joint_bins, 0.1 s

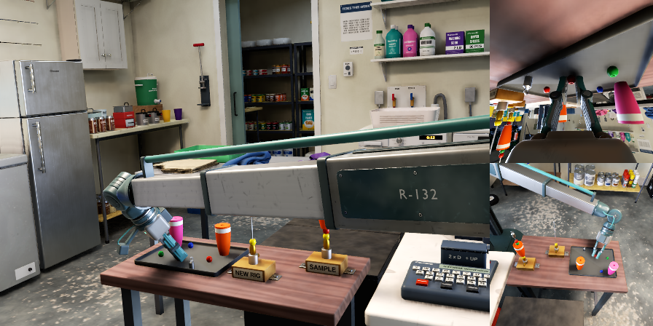R joints 21 82 251 251 -35 -88 102, 872 -460 804, -29 -50 -82, 86 -50 0, 14. Torso joints 636. Camera 169 520 1229, 45 -88 -16, -89 -45 -5

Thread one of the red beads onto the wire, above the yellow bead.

128 130 126 126 128 127 127 25 128
